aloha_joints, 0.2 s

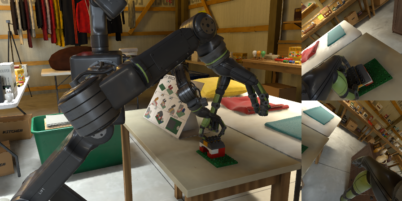R joints 91 93 -61 122 -92 83 -151, 377 -399 309, 0 0 -100, 100 0 0, 96, tips 15 -12 123, 21 106 124, 4 106 125, -13 107 122, -28 104 102. L joints 92 17 -111 111 48 -79 120, 456 8 73, 1 -11 -99, -97 -24 2, 36, tips 15 -11 113, 15 -80 111, 6 -44 63, -10 -43 56, -22 -41 51. Torso joints 348. Base. Camera 107 -1023 496, 9 97 -23, 99 -10 -3
[1.610, 0.302, -1.945, 1.930, 0.838, -1.379, 2.097, 0.37, 0.015, -0.011, 0.113, 0.015, -0.080, 0.111, 0.006, -0.044, 0.063, -0.010, -0.043, 0.056, -0.022, -0.041, 0.051, 1.587, 1.624, -1.065, 2.124, -1.609, 1.452, -2.631, 1.00, 0.015, -0.012, 0.123, 0.021, 0.106, 0.124, 0.004, 0.106, 0.125, -0.013, 0.107, 0.122, -0.028, 0.104, 0.102, 0.348, 0.000, 0.000, 0.000]

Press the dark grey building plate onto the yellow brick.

[1.589, 0.299, -1.958, 1.920, 0.814, -1.372, 2.104, 0.22, 0.017, -0.036, 0.107, 0.018, -0.058, 0.104, 0.006, -0.045, 0.063, -0.011, -0.043, 0.056, -0.022, -0.042, 0.051, 1.587, 1.622, -1.065, 2.122, -1.609, 1.452, -2.632, 1.00, 0.015, -0.012, 0.123, 0.021, 0.106, 0.124, 0.004, 0.106, 0.125, -0.013, 0.107, 0.122, -0.028, 0.104, 0.102, 0.348, 0.000, 0.000, 0.000]
